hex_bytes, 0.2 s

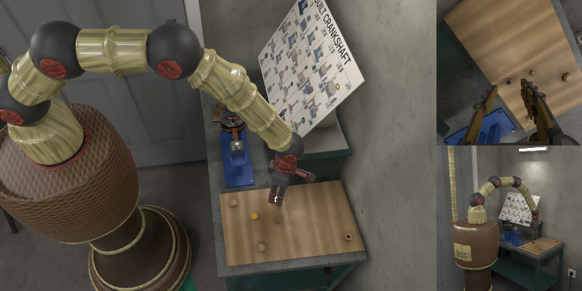R 134 1018 504, -2 100 1, -41 0 -91, 58. Base. Camera 1096, -6 82 57, 100 7 0

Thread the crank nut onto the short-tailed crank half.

8008008467FF80B7E0906800800800
